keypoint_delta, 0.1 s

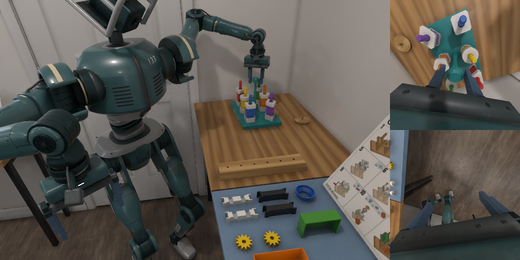R -245 415 349, 0 100 0, -77 0 -64, 110. L 263 473 1166, 0 100 -1, -89 0 47, 44. Base. Camera 660, -4 53 85, 100 7 0

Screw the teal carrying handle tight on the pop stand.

R500500500 L501501500491499471505501529 B500500500
